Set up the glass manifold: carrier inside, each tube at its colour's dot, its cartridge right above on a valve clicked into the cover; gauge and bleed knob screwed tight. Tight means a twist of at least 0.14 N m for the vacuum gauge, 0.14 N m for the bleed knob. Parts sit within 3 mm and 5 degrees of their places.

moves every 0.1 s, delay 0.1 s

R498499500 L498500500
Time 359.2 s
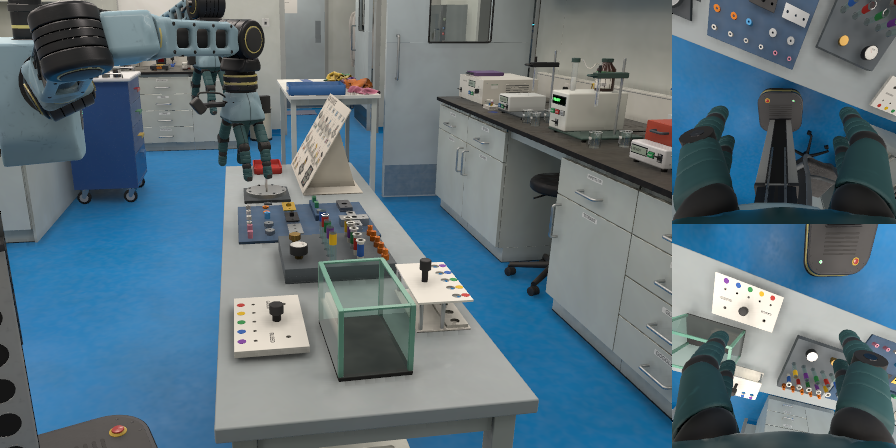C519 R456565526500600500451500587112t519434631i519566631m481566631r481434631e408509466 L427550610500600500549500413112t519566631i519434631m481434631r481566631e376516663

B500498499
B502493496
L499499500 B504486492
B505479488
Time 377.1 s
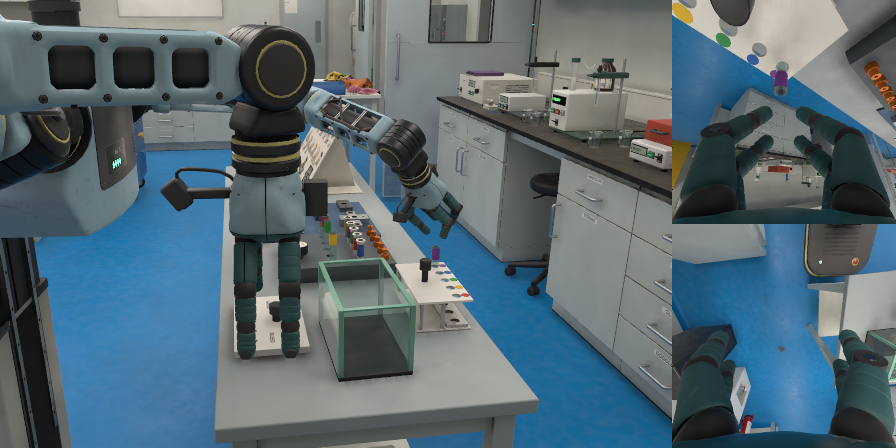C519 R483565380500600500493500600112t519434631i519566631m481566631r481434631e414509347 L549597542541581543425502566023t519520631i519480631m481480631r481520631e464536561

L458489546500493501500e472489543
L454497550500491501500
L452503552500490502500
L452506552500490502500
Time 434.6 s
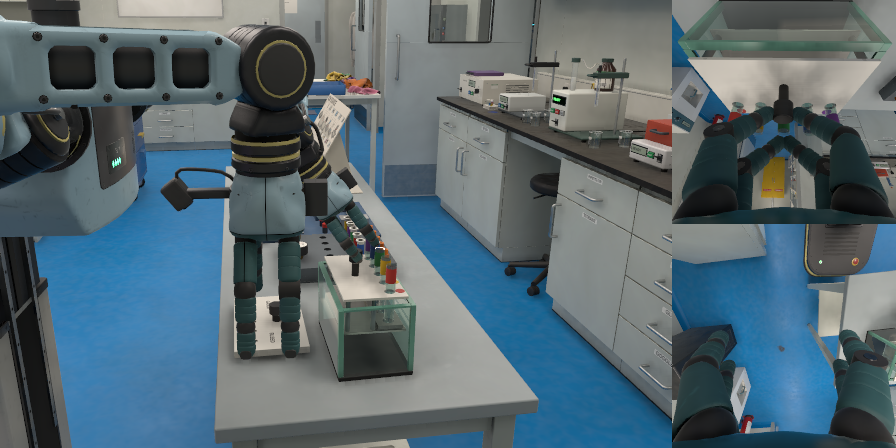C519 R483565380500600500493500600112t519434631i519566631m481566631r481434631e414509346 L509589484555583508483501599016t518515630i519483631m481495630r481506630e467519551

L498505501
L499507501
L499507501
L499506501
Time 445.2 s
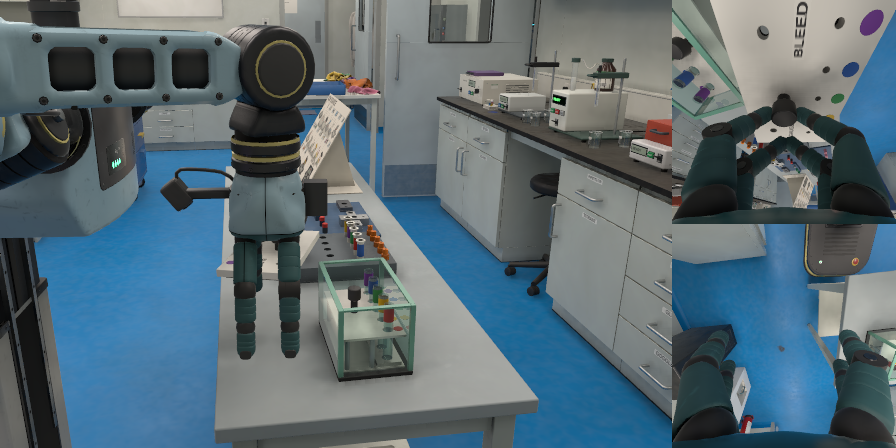C519 R483565380500600500493500600112t519434631i519566631m481566631r481434631e414510346 L476586502510593535404501526019t518518630i519482630m481498629r481508629e465521557

L525470488501555500500e493484508
L526474486501555500500e492487512
L526477485500555500500
L526479483500555500500
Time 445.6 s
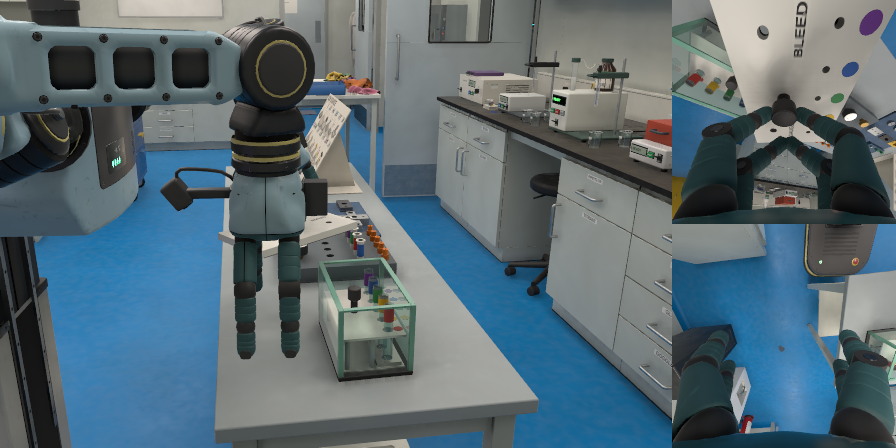C519 R483565380500600500493500600112t519434631i519566631m481566631r481434631e414509346 L485576497529593523438500578019t518518630i519482630m481498629r481508629e463515559

L526481483500555499500
L526483483500555499500
L526485482500555499500
L526489482500555499500
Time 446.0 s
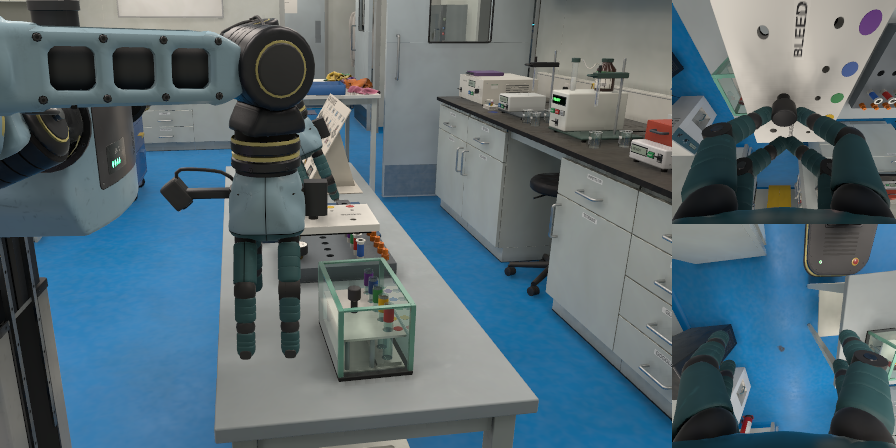C519 R483565380500600500493500600112t519434631i519566631m481566631r481434631e414509346 L494570491537593502496500600019t518518630i519482630m481498629r481508629e460514564

L526494481500555499500
L525503482500555500500
L523512483499555500500
L518521486499553500500
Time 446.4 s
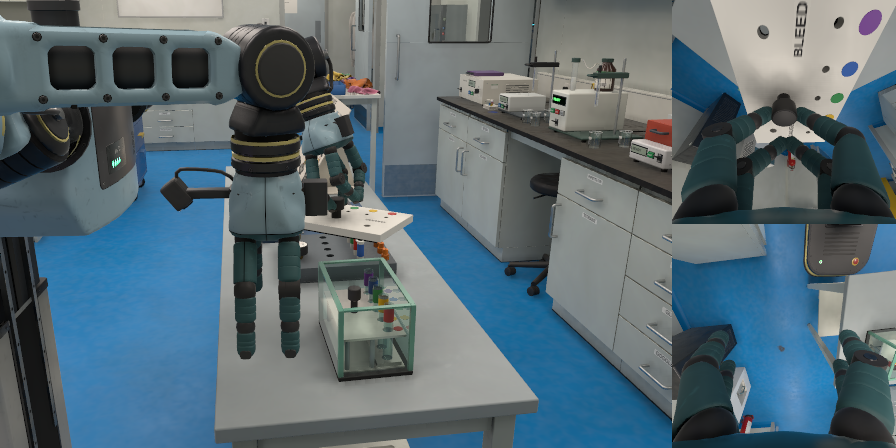C519 R483565380500600500493500600112t519434631i519566631m481566631r481434631e414509346 L503570484530593480556500583019t518518630i519482630m481498629r481508629e460519567

L512528490499550499500
L506530494499543499500e505523495
L501529496499535499500e503518496
L499524498499525500500
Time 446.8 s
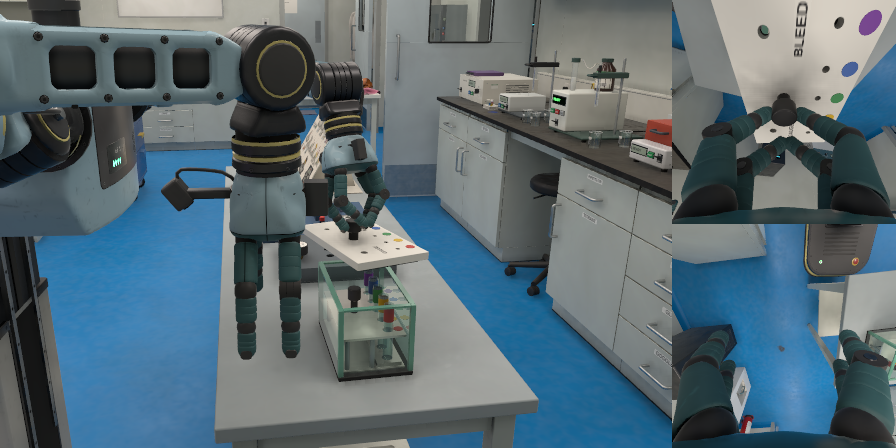C519 R483565380500600500493500600112t519434631i519566631m481566631r481434631e414509346 L507579480515593466591500541019t518518630i519482630m481498629r481508629e461527566

L498518500500518500500
L498512501500512500500
L498509501500508499500
L498505501500505499500
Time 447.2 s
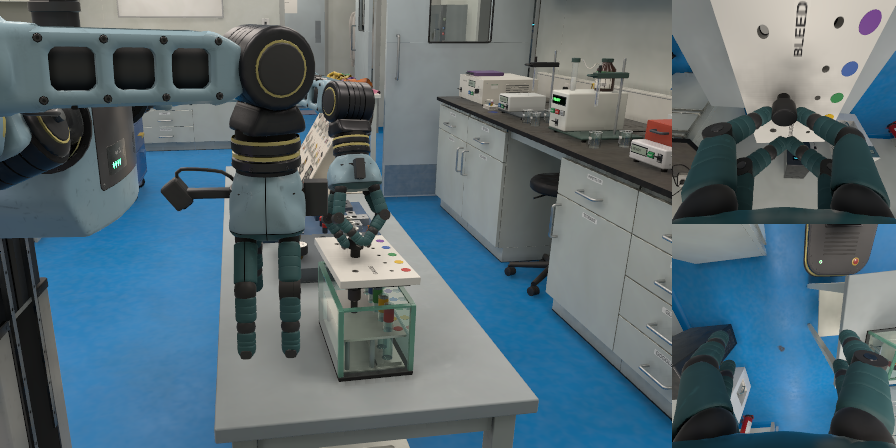C519 R483565380500600500493500600112t519434631i519566631m481566631r481434631e414510346 L507585479507593463598501521019t518518630i519482630m481498629r481508629e462531565

hold
hold
hold
hold
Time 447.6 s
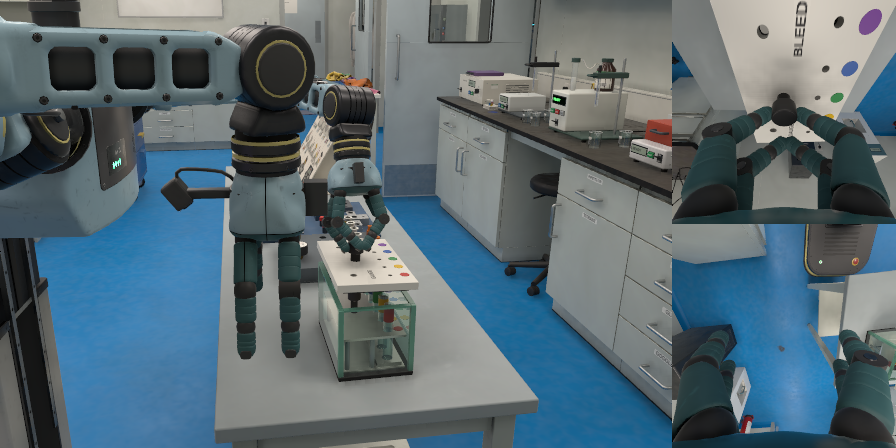C519 R483565380500600500493500600112t519434631i519566631m481566631r481434631e414510346 L507586479507593463598500518019t518518630i519482630m481498629r481508629e462532564

L498499500499500502500
L498500500497500503500
L499501499496500504500
L499501500496500504500
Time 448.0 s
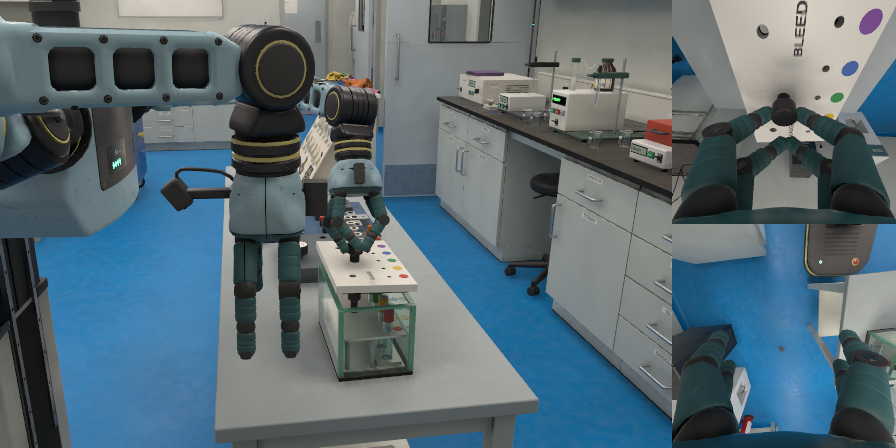C519 R483565380500600500493500600112t519434631i519566631m481566631r481434631e414510346 L507587479505592461598503518019t518518630i519482630m481498629r481508629e462532564

L499503500497500503500
L499504501
L499505501
L499504503
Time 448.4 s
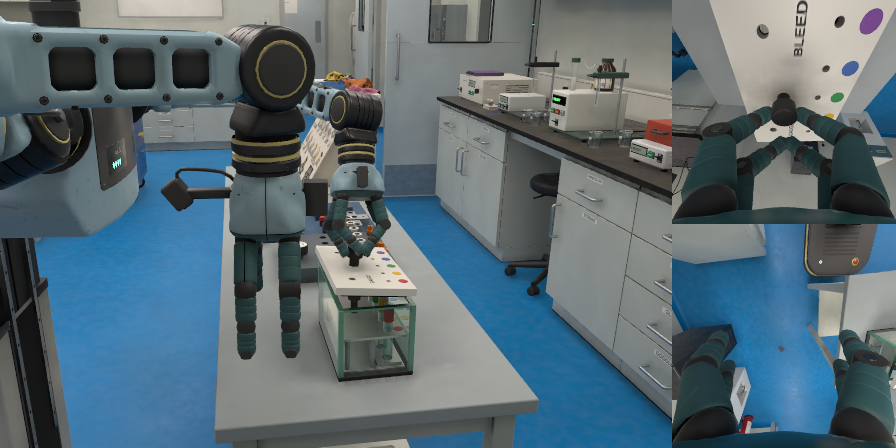C519 R483565380500600500493500600112t519434631i519566631m481566631r481434631e414510346 L507588478501591458598506517019t518518630i519482630m481498629r481508629e462534564

L502502506
L503500508
L502501507501499496500
L498504504502499493500
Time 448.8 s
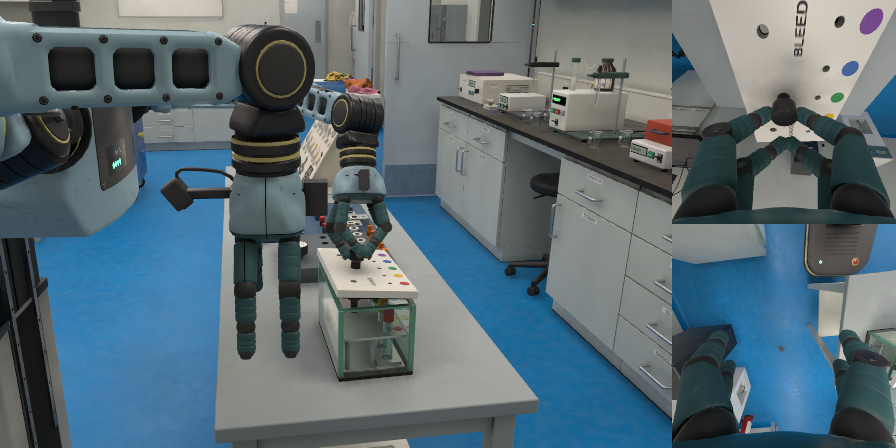C519 R483565380500600500493500600112t519434631i519566631m481566631r481434631e414510346 L508590480502591458598506517019t518518630i519482630m481498629r481508629e462535565

L496505501504499493500
L497506500505500495500
L498506500506500497500
L498505499505500499500
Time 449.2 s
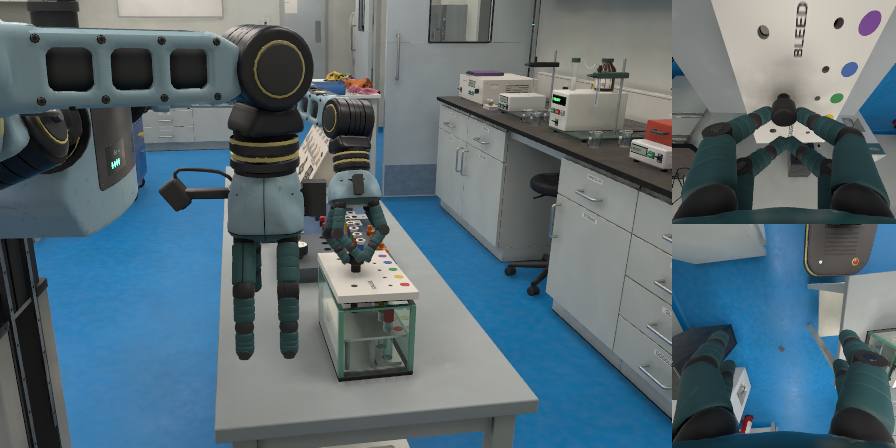C519 R483565379500600500493500600112t519434631i519566631m481566631r481434631e414510346 L507592479508592462598499518019t518518630i519482630m481498629r481508629e462535566

L498503499504500500500
L497502499
hold
hold
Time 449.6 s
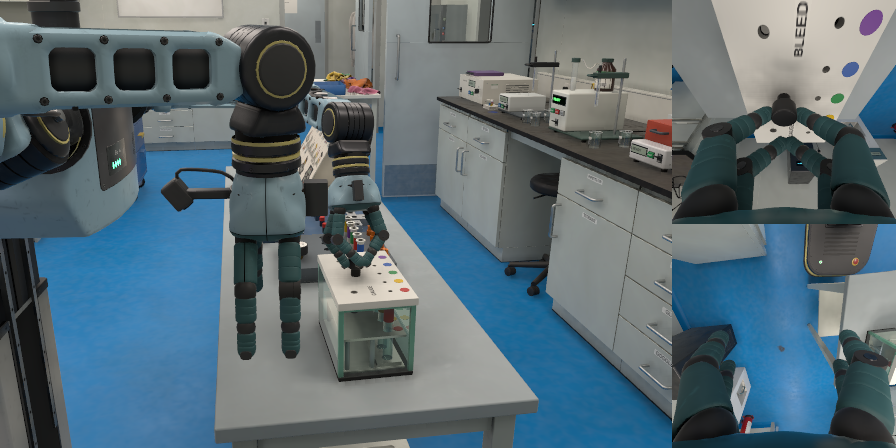C519 R483565380500600500493500600112t519434631i519566631m481566631r481434631e414510346 L507593479508594466598498518019t518518630i519482630m481498629r481508629e463535563

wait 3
L499500501t500492498i500513495m500510495r500489495
Lt499500500i500499500m500499500r500499500
Lt500502500i500498500m500498500r500502500
Lt500504500i500496500m500496500r500504500
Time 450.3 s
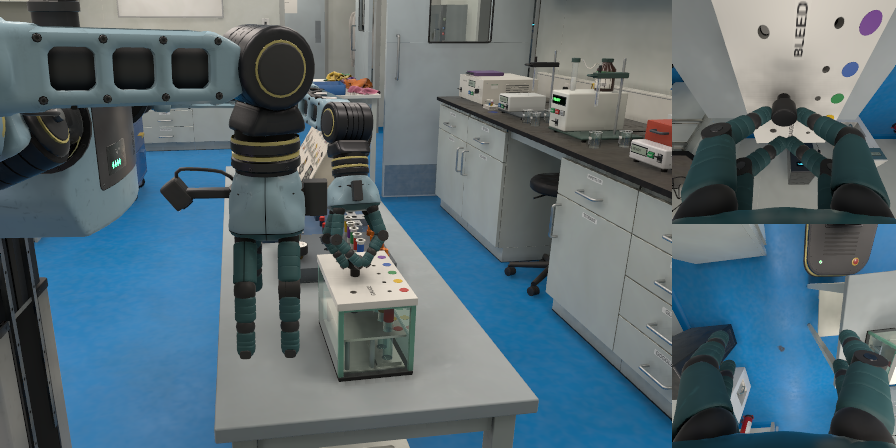C519 R483565380500600500493500600112t519434631i519566631m481566631r481434631e414510346 L507593479508594466598498518022t518519630i519481631m481496629r481509630e463535563

Lt501508500i500493500m500487500r500512500
Lt501509500i500492500m500482501r500513501
Lt500503500i500497500r500511501
Lt500499501m500490501
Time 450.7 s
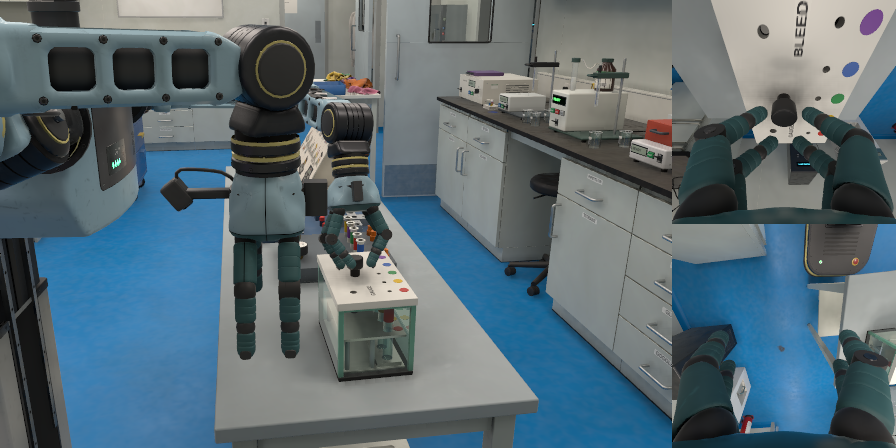C519 R483565380500600500493500600112t519434631i519566631m481566631r481434631e414510346 L507593479508594466598498518037t519527630i519474631m481483630r481520630e463535563

L499496501m500495501r500504501
L499489501m500497501
L499478501500499500500e500488501
L499465501500497501500e501483500
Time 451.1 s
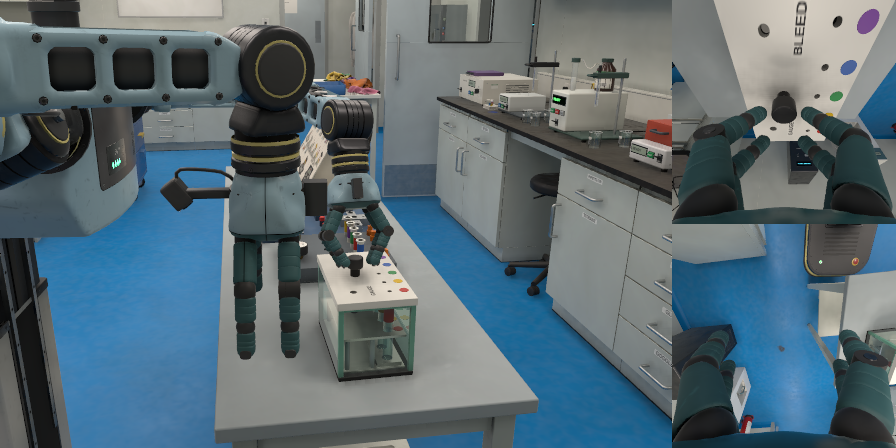C519 R483565380500600500493500600112t519434631i519566631m481566631r481434631e414510346 L507591479508594466598498518034t518525631i519474631m481476631r481524631e463534563

L498456507500492503500e497478505
L496454518501484506500
L492462534501474510500
L488473550502465513500
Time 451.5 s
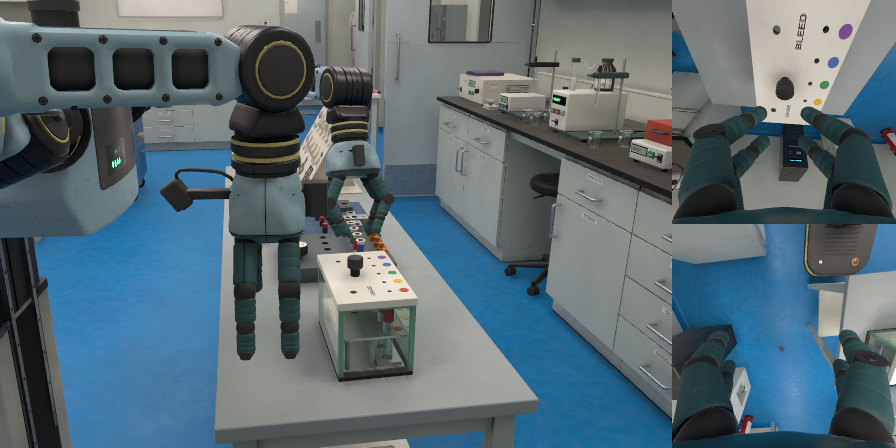C519 R483565380500600500493500600112t519434631i519566631m481566631r481434631e414510346 L506578482508594467595502530034t518525631i519474631m481475631r481525631e462528565

L485488562503457515500
L483499567503452516500e468495538
L483508567503449517500e466498536
L483512565504448516500e465499533
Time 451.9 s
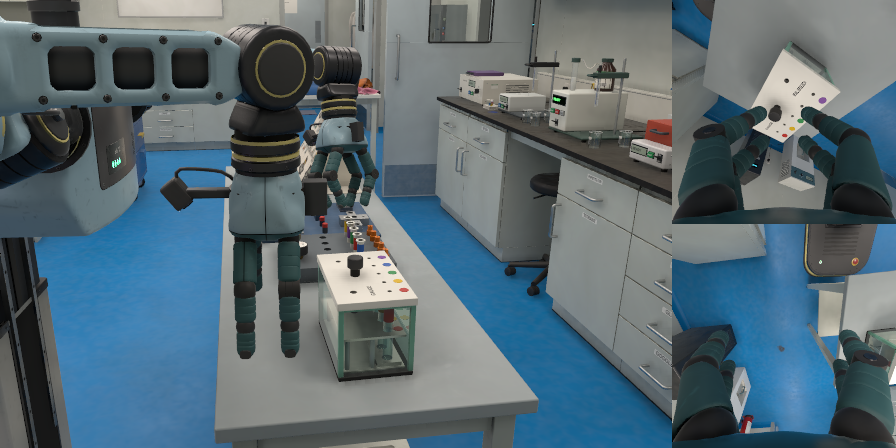C519 R483565380500600500493500600112t519434631i519566631m481566631r481434631e414510346 L502574501508596473569515571034t518525631i519475631m481475631r481525631e453525576

L483515564504448515500
L482516562505448514500
L482517562505447513500
L480518561505447512500
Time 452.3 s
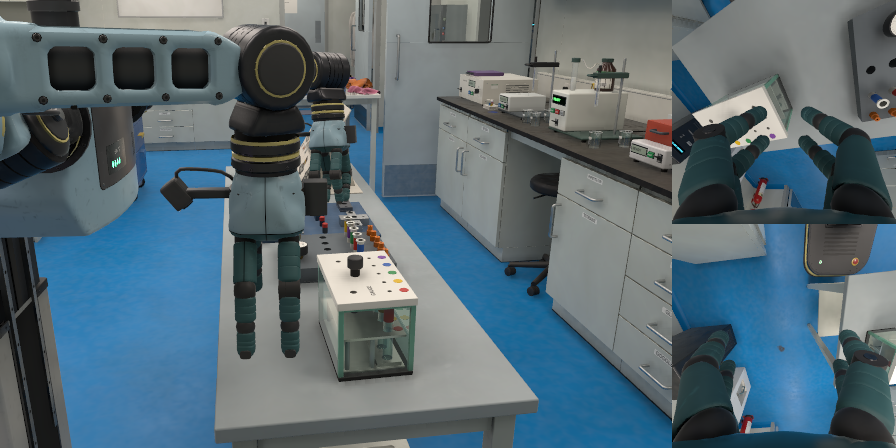C519 R483565380500600500493500600112t519434631i519566631m481566631r481434631e414510346 L496579522505598480515519597034t518525631i519475631m481475631r481525631e441525587

L479521561505447511500
L478524561506446510500
L477528559506446508500
L476533558506446507500
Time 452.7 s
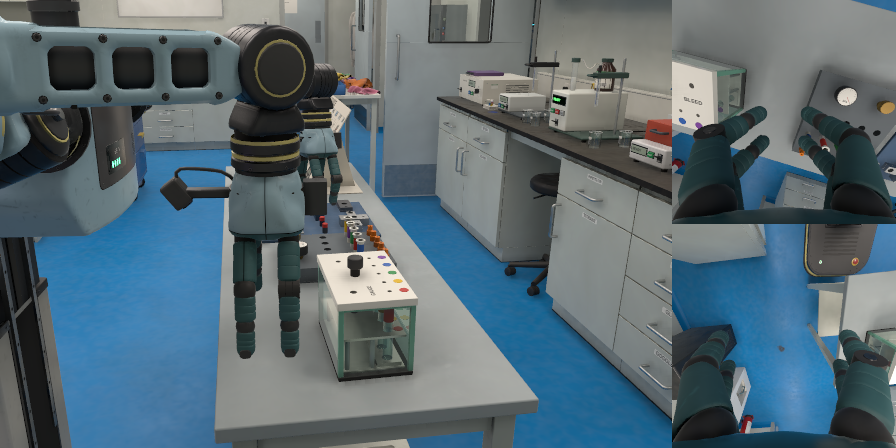C519 R483565380500600500493500600112t519434631i519566631m481566631r481434631e414510346 L489586542503599488454512588034t518525631i519475631m481475631r481525631e428528594

L476540554506448506500
L477546548506451505500
L481547537506459503500
L485544526505468502500
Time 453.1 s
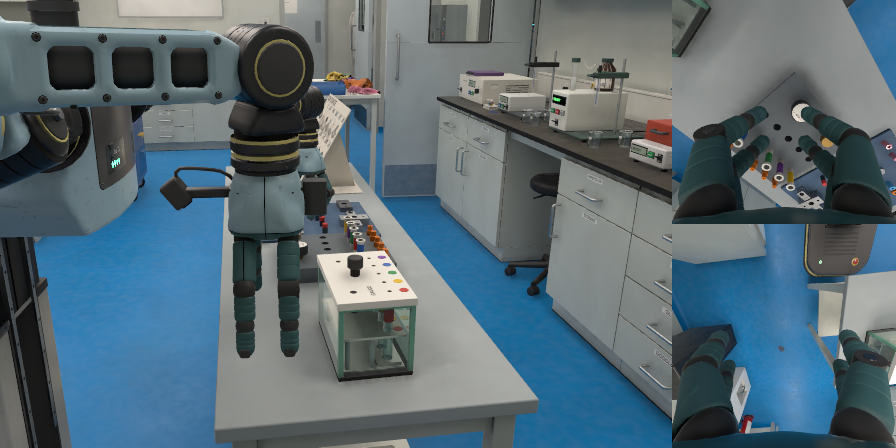C519 R483565380500600500493500600112t519434631i519566631m481566631r481434631e414510346 L481599559501600495412503548034t518525631i519475631m481475631r481525631e415531597

L490536515504477501500
L494526508502485501500
L496518503501490500500
L497513501501494500500
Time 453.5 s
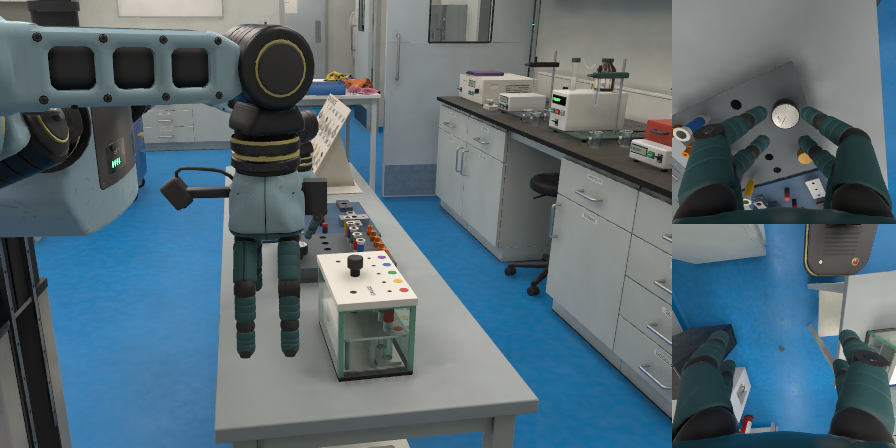C519 R483565380500600500493500600112t519434631i519566631m481566631r481434631e414510346 L478611565500600499403500523034t518525631i519475631m481475631r481525631e413533598

L498509501501496500500
hold
hold
hold
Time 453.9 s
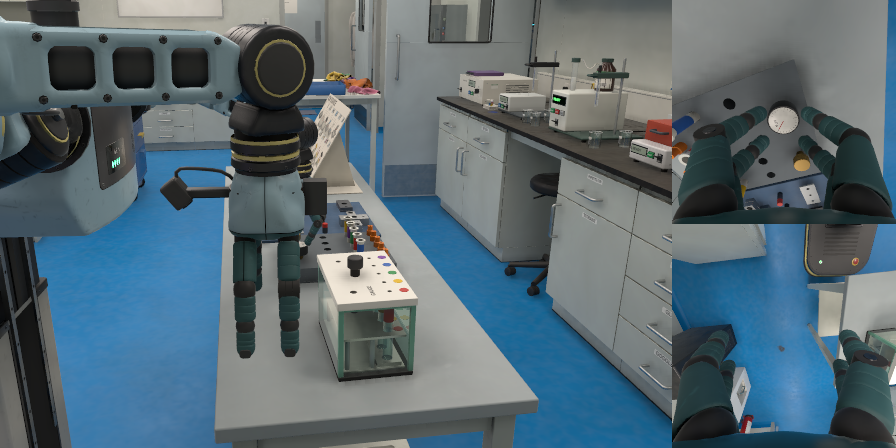C519 R483565380500600500493500600112t519434631i519566631m481566631r481434631e414510346 L478614565500600500402500519034t518525631i519475631m481475631r481525631e413534597

hold
hold
hold
L500499499
hold
hold
L499500499
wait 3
Lt500502500i500498501m500497500r500502500
hold
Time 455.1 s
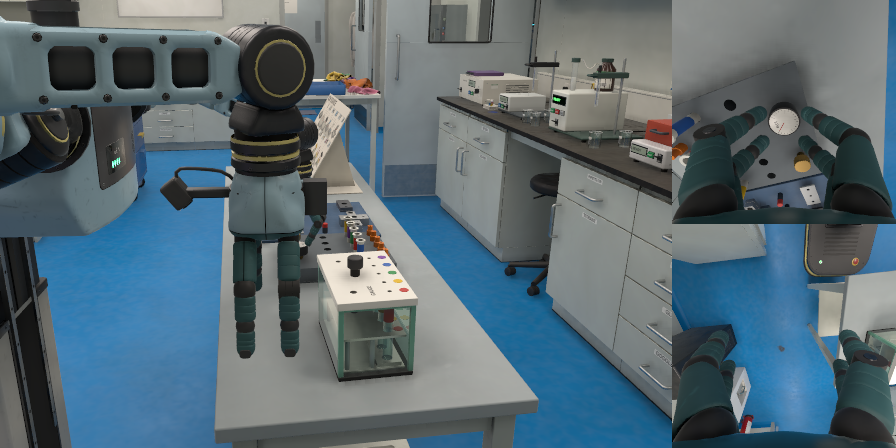C519 R483565380500600500493500600112t519434631i519566631m481566631r481434631e414510346 L478614565500600500402500519034t518525631i519474631m481475631r481525631e414534597

Li500499500m500498500
hold
L499502500
L499506500
L499511500e505499500
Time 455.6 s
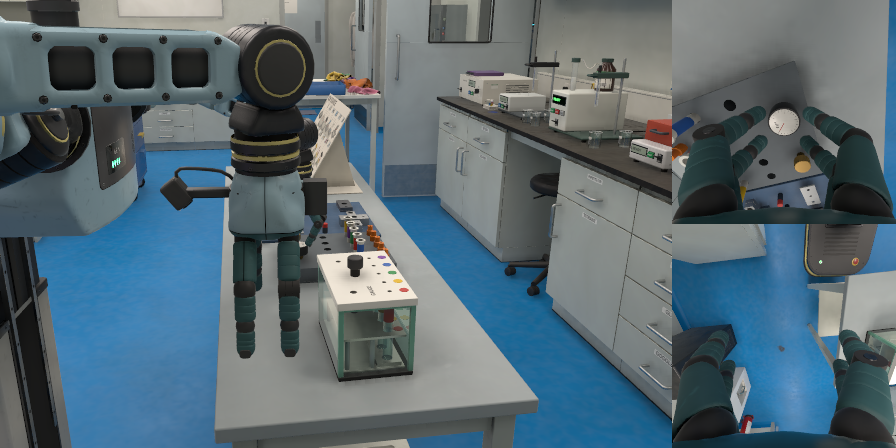C519 R483565380500600500493500600112t519434631i519566631m481566631r481434631e414510346 L478614565500600500402500519037t518527631i519473631m481473631r481527631e414534597

L499513500e506499499
L499513500
L499510500
L499506500
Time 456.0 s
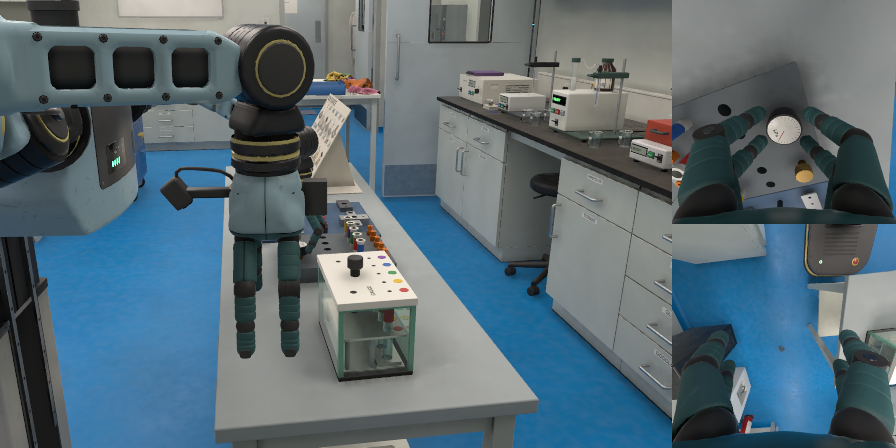C519 R483565380500600500493500600112t519434631i519566631m481566631r481434631e414510346 L478619564500600500402500519037t518527631i519473631m481473631r481527631e415534597

hold
hold
hold
Lt500494500i500505500m500506500r500494500
Lt500488500i500511500m500512500r500488500
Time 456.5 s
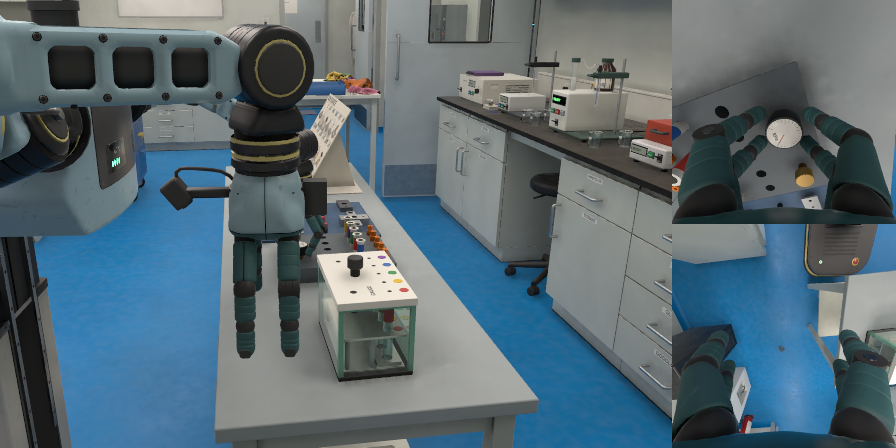C519 R483565380500600500493500600112t519434631i519566631m481566631r481434631e414510346 L478620564500600500402500519037t518527631i519473631m481473631r481527631e416534597

Lt500488500i500511500m500512500r500488500
Lt500497499i500504499m500504499r500496499
Lt500496498i500506498m500507497r500493497
Lt500493497i500511496m500512495r500488495
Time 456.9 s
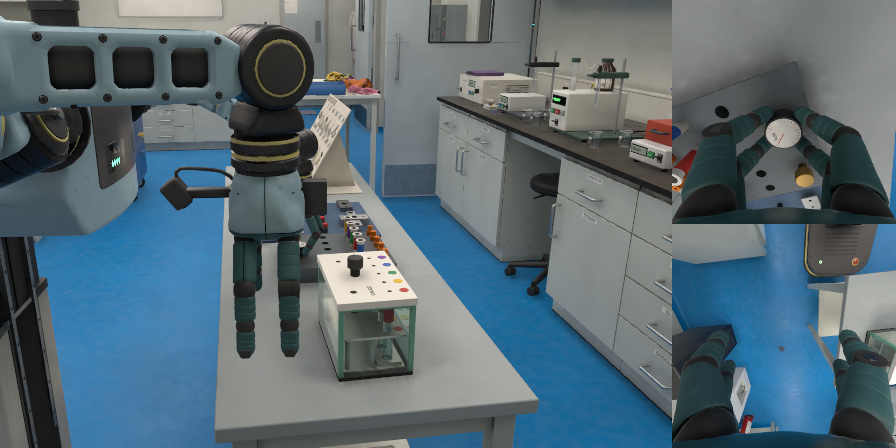C519 R483565380500600500493500600112t519434631i519566631m481566631r481434631e414510346 L478620564500600500402500519021t519518631i519481631m481481631r481519631e416534597

L499498500t500493497i500511496
L499492500
L499484499500498499500m500511496
L501472491500494499500
